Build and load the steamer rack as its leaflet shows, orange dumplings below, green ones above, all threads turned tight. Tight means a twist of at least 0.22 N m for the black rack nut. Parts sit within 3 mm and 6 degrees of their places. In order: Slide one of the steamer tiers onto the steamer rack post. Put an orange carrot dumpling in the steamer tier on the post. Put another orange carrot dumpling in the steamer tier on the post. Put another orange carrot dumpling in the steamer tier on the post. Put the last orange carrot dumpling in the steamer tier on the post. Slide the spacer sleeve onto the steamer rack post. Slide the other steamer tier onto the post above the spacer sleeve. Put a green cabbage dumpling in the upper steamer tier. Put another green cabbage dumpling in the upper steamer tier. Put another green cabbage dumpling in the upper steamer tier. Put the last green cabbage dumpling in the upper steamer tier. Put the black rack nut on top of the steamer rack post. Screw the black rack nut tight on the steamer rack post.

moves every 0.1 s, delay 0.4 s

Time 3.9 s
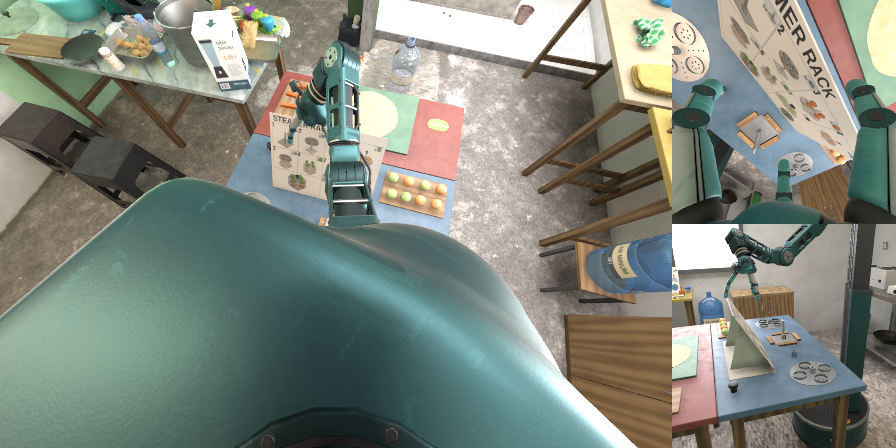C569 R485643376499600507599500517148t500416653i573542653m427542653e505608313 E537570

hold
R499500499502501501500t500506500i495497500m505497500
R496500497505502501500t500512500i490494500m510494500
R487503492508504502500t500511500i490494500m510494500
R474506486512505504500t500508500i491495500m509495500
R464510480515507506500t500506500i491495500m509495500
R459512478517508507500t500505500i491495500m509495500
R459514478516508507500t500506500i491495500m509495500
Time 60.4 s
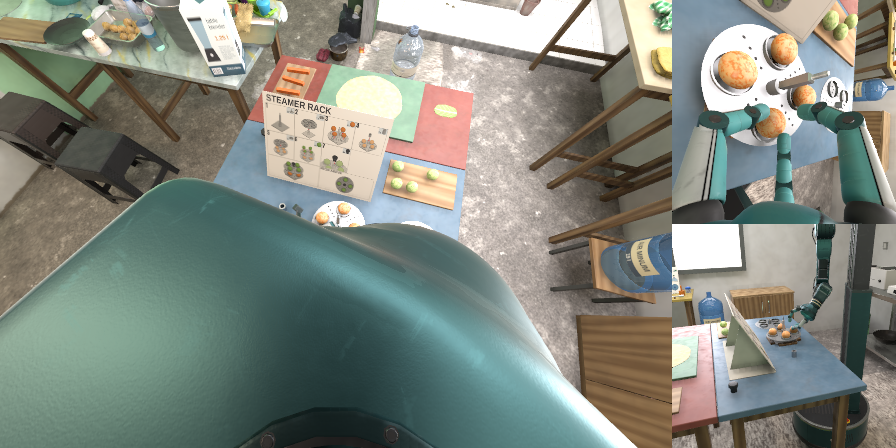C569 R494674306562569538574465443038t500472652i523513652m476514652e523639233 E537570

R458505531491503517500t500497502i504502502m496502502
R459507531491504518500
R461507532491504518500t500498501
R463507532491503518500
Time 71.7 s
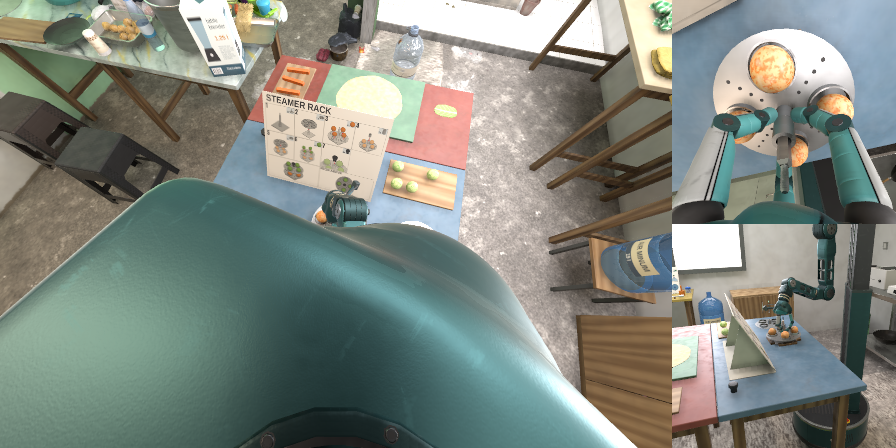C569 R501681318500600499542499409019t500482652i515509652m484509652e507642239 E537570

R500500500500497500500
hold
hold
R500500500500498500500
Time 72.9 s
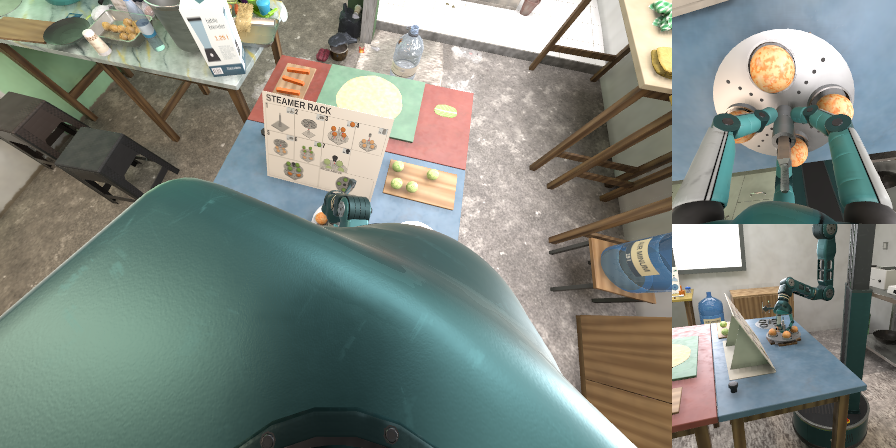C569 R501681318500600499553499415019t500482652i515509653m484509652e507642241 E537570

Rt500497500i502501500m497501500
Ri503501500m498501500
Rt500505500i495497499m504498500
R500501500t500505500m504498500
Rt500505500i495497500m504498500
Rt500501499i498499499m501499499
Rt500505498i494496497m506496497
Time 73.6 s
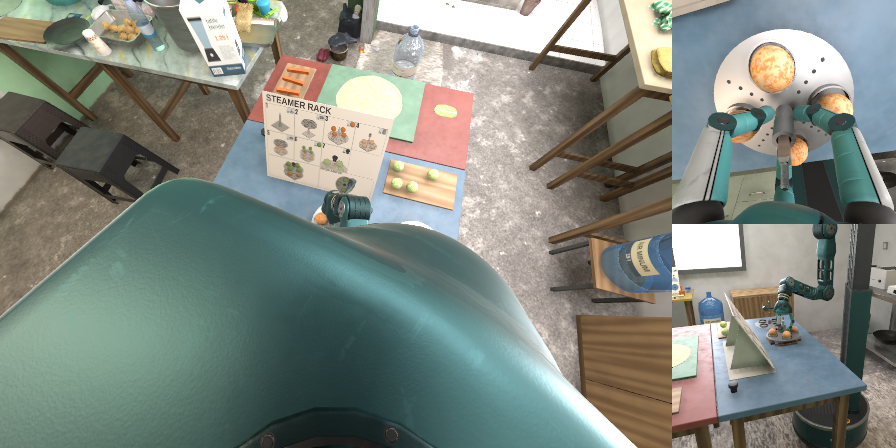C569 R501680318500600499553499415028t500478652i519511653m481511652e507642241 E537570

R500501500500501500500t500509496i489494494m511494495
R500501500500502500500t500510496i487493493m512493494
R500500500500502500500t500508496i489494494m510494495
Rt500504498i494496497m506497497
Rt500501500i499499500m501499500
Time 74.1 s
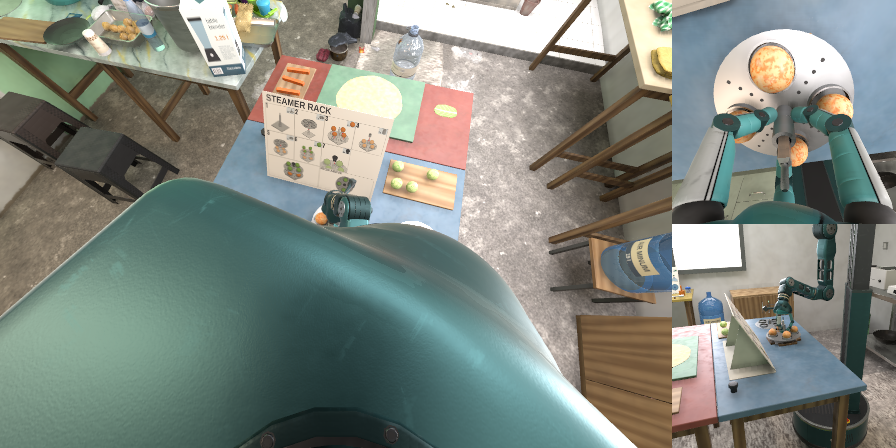C569 R501681318500600499553499415020t500482652i516509653m484510652e507642241 E537570

R500499500t500499500i501500500m499500500
Rt500498500i501501500m499501500
Rt500498500i502501500m498501500
Rt500498500i502501500m498501500
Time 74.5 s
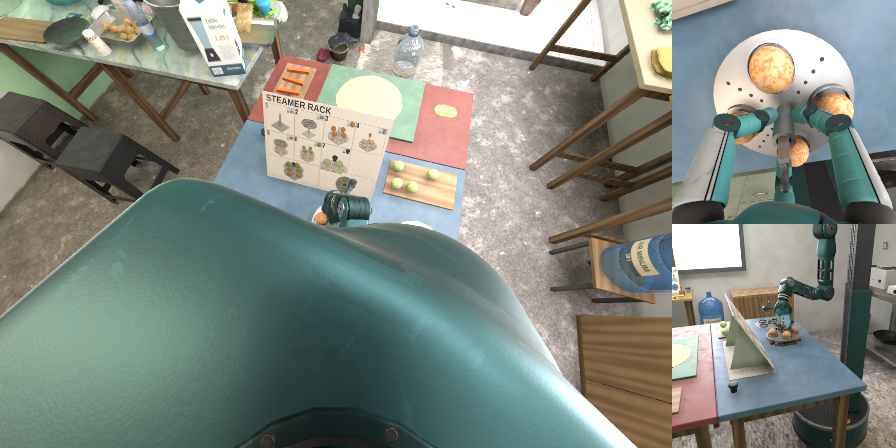C569 R502681318500600499551499414019t500482652i515509652m484509652e507642241 E537570

Rt500496500i503502500m497502500
Ri503502500m498501500
hold
Rt500502500i498499500m502499500
R500501500t500505500i495497500m504497500
Rt500505500
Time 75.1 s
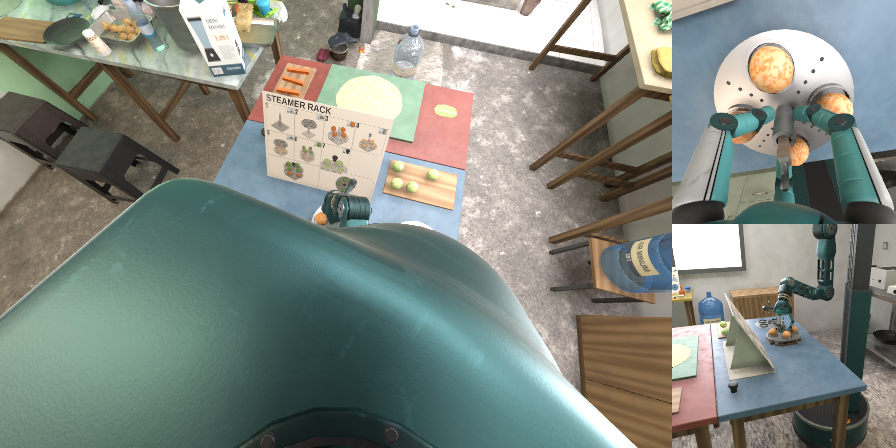C569 R502680318500600499551499414027t500478653i519511653m481511652e507642241 E537570

Rt500505500i495497500m505497500
Rt500505500i497499500m501500500
Rt500502499i496498498m504498498
Rt500507496i490494494m510494494
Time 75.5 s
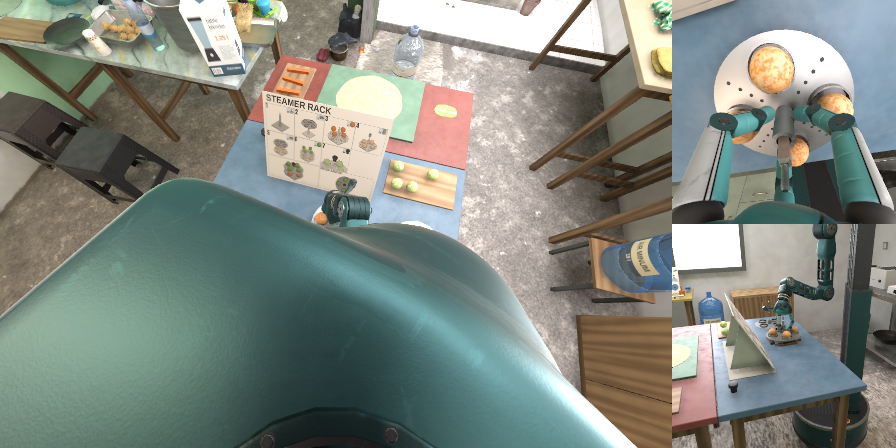C569 R502681318500600499551499414024t500480653i517510653m482510653e507642241 E537570

R500501499500501500500t500511493i484491490m516491491
Rt500513494i483490490m517490491
R500499500500501500500m516491491
R500499500i484491491
hold
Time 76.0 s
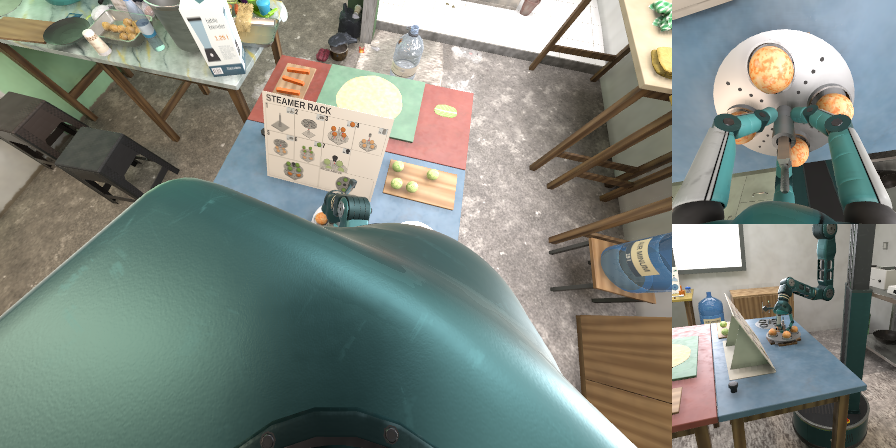C569 R502681318500600499551499414019t500483652i515509652m484509652e507642241 E537570

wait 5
R500499500500501500500
Rt500509496i488493494m512493494
Rt500503499i496498498m504498498
Rt500499500i501500500m499500500
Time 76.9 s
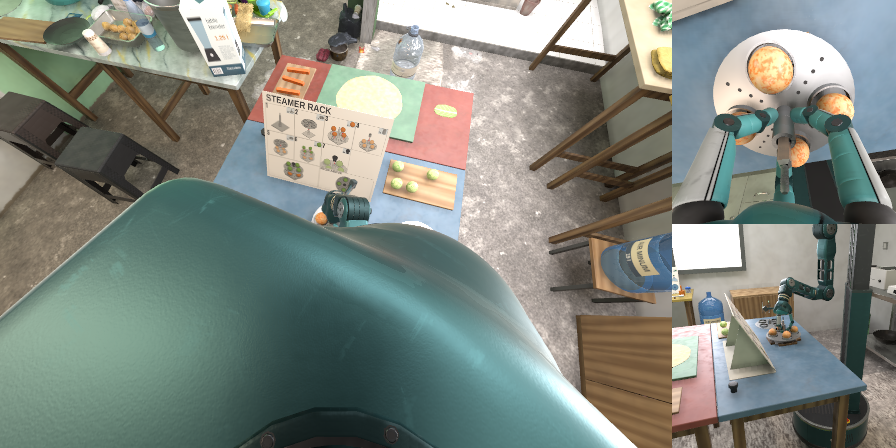C569 R502681318500600499550499413018t500483652i515509652m484509652e507642240 E537570

Rt500499500
Rt500498500i501501500m499501500
Rt500498500i502501500m498501500
Rt500498499i502501499
Rt500498500
Rt500498500i502501500
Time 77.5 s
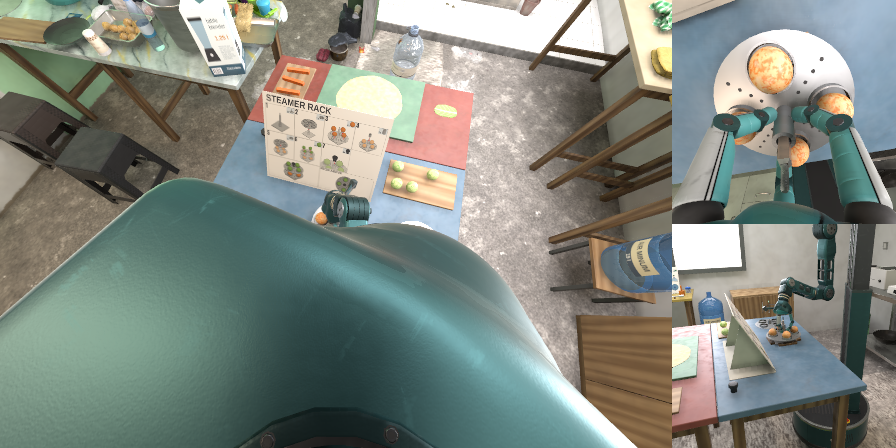C569 R501681318500600499549499413023t500480653i517510653m482510652e507642240 E537570

hold
R500498499t500497500i503502500m498501500
R500490499t500495500i504502500m496502500
R500481500t500496500
R500470501500499500500
R501465500
R506470500501502499500
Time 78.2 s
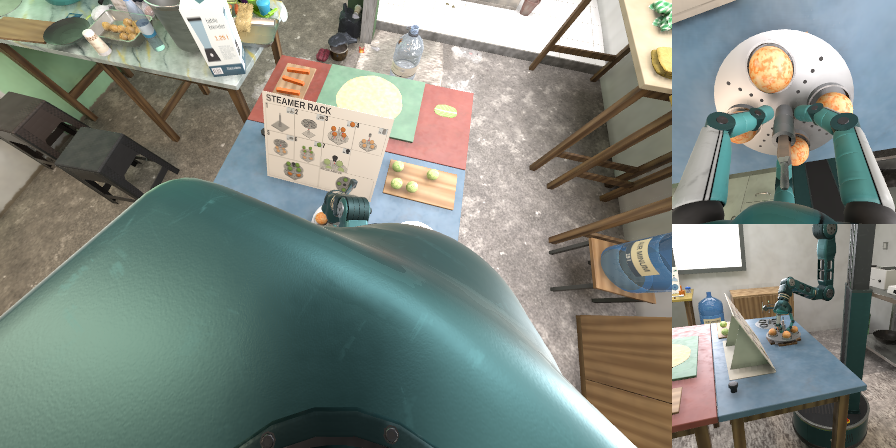C569 R501680318500600499549499413029t500477652i520511652m480511652e507642240 E537570

R514480500501504499500
R528492497503508498500
R541501495505512497500
R550509492505516497500
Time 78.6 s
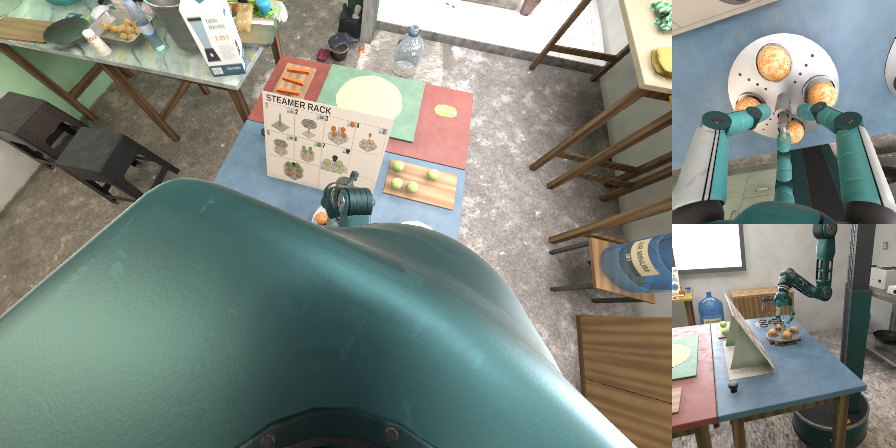C569 R502668318500600500550500413036t500473652i523513652m477513653e507642245 E537570

R553513490505517498500
R554515488504517498500
R554516487503517499500
R554516487501517500500
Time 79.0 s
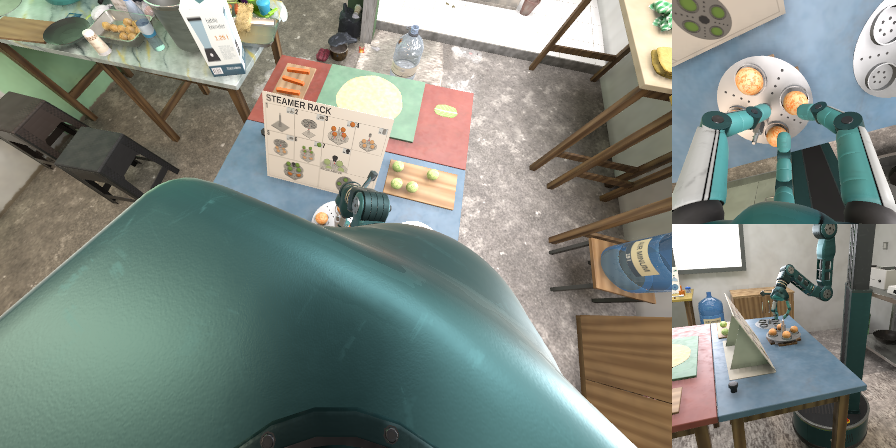C569 R513665317503600504540503408036t500473652i523513652m477513653e507642243 E537570

R555516485500517501500
R555516484498517502500
R553516483497516503500
R548514484495515503500
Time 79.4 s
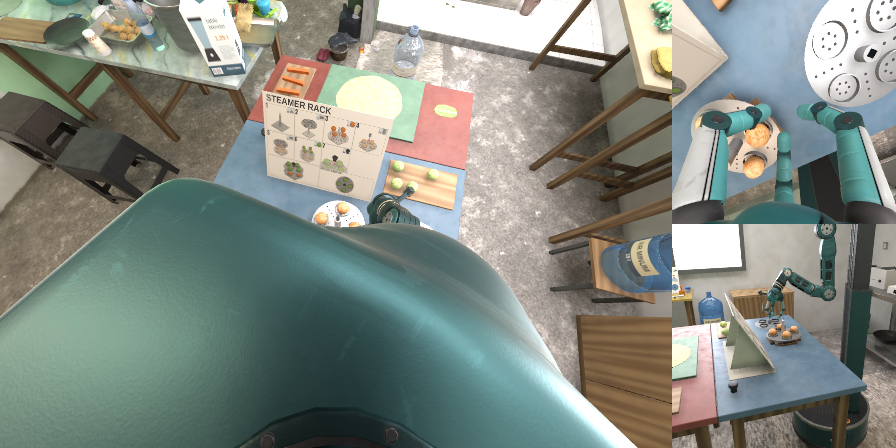C569 R538671312505599509514508401036t500473652i523513652m477513653e504642239 E537570

R540513486495513503500
R527511490496509502500
R515508493498505500500
R507505497
